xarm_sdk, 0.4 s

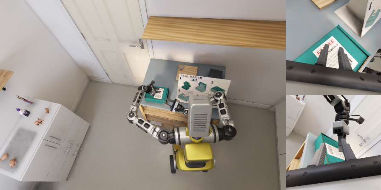R 410 185 139, 55 83 4, 49 -37 79, 40. L 552 238 103, 23 -67 -71, -94 -33 0, 25. Base. Camera -245 181 1506, 47 13 -87, -3 -99 -17
right.set_servo_cartesian([410.5, 185.4, 139.0, 86.9, -37.8, 148.6])
right.set_gripper_position(309)
left.set_servo_cartesian([552.0, 237.9, 102.7, -179.6, -44.9, -71.1])
left.set_gripper_position(194)
base.move(0.0, 0.0, 0.0)

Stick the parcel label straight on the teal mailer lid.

right.set_servo_cartesian([400.9, 172.1, 141.0, 86.7, -37.7, 148.7])
left.set_servo_cartesian([516.7, 248.5, 88.2, -179.8, -45.0, -71.1])
base.move(-0.1, 0.0, 0.0)
